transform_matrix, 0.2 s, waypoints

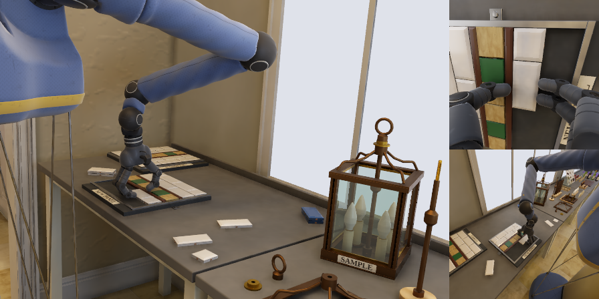R 464 -106 26, 16 -5 -99, -93 32 -17, 46, tips 0 -35 159, 15 33 159, -15 33 159. Base. Camera -726 -1179 553, 83 52 -22, 54 -84 6
matrix: -0.323 -0.933 0.161 0.464 -0.947 0.319 -0.051 -0.106 -0.003 -0.169 -0.986 0.026; gripper: 0.046; thumb: 0.000 -0.035 0.159; index: 0.015 0.033 0.159; middle: -0.015 0.033 0.159
base: 0.000 0.000 0.000

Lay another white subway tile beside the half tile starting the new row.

matrix: -0.323 -0.932 0.163 0.464 -0.946 0.319 -0.051 -0.106 -0.004 -0.171 -0.985 0.031; gripper: 0.045; index: 0.015 0.032 0.159; middle: -0.015 0.032 0.159
